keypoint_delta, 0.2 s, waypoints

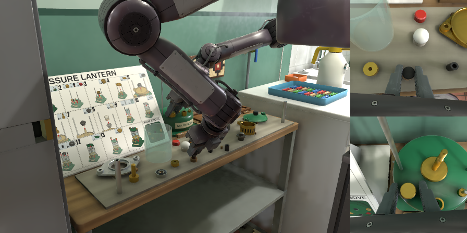R -12 344 1030, -42 81 42, 71 0 71, 34. L 60 388 785, -32 81 49, 84 1 54, 20. Base. Camera 433, 0 33 94, 100 0 0

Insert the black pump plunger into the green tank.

R518501529486500428442500455 L499501500497499498505499503 B500500500
